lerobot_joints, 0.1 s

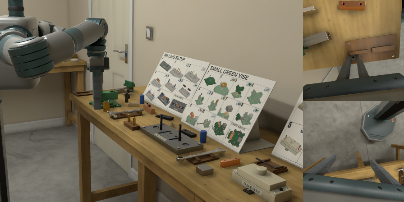R joints 93 77 -78 139 -78 99 -117, 375 -369 189, 0 0 -100, 0 100 0, 128. L joints 69 90 -85 114 -97 76 -45, 410 563 20, 0 0 -100, -94 -34 0, 21. Torso joints 709. Base. Camera 343 -1667 535, 17 95 -26, 98 -17 2
{"right_j1.pos": 93.5, "right_j2.pos": 77.4, "right_j3.pos": -78.3, "right_j4.pos": 139.5, "right_j5.pos": -78.0, "right_j6.pos": 99.2, "right_j7.pos": -116.9, "right_grip.pos": 100, "left_j1.pos": 69.4, "left_j2.pos": 90.5, "left_j3.pos": -85.0, "left_j4.pos": 114.3, "left_j5.pos": -96.6, "left_j6.pos": 75.7, "left_j7.pos": -45.5, "left_grip.pos": 17, "t1.pos": 709.0, "forward.pos": 0.0, "left.pos": 0.0, "turn_left.pos": 0.0}

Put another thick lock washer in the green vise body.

{"right_j1.pos": 93.5, "right_j2.pos": 77.4, "right_j3.pos": -78.3, "right_j4.pos": 139.5, "right_j5.pos": -78.0, "right_j6.pos": 99.2, "right_j7.pos": -116.9, "right_grip.pos": 100, "left_j1.pos": 70.4, "left_j2.pos": 91.0, "left_j3.pos": -83.8, "left_j4.pos": 114.9, "left_j5.pos": -95.7, "left_j6.pos": 77.6, "left_j7.pos": -45.6, "left_grip.pos": 13, "t1.pos": 709.0, "forward.pos": 0.0, "left.pos": 0.0, "turn_left.pos": 0.0}
